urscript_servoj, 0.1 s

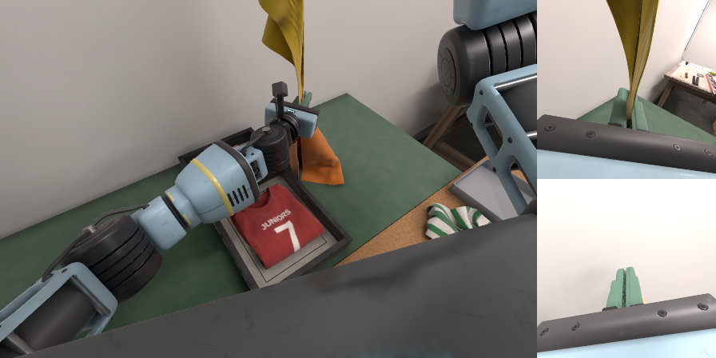R joints 106 21 -25 97 38 -88 25, 582 -168 1504, 94 30 -14, 30 -95 -1, 2. L joints 73 -12 -71 60 -26 -26 75, 618 -245 1044, 77 -63 -6, -64 -77 0, 3. Torso joints 483. Base. Head -15 52. Camera 130 -19 1398, 59 -16 -79, -26 -97 0
servoj([1.8483, 0.3606, -0.4405, 1.6941, 0.6649, -1.5303, 0.4328]) # right
rq_move(251) # right
servoj([1.2692, -0.2077, -1.2403, 1.0395, -0.4566, -0.4544, 1.3141]) # left
rq_move(247) # left
set_torso([0.483])
set_base([0.000, 0.000, 0.0000])
set_head([-0.2625, 0.9091])

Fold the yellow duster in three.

servoj([1.8478, 0.3601, -0.4389, 1.6957, 0.6611, -1.5210, 0.4336]) # right
rq_move(254) # right
servoj([1.2575, -0.2101, -1.2364, 1.0300, -0.4763, -0.4488, 1.3227]) # left
rq_move(255) # left
